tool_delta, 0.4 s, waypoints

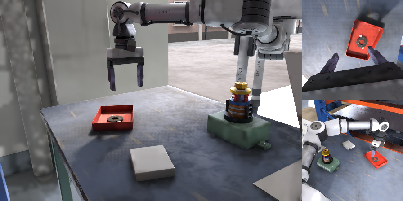R -86 185 758, -1 100 -1, -85 -2 -53, 90. Base. Camera 311, -1 30 95, 100 3 0

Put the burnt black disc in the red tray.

R501496497501500500500 B500500500
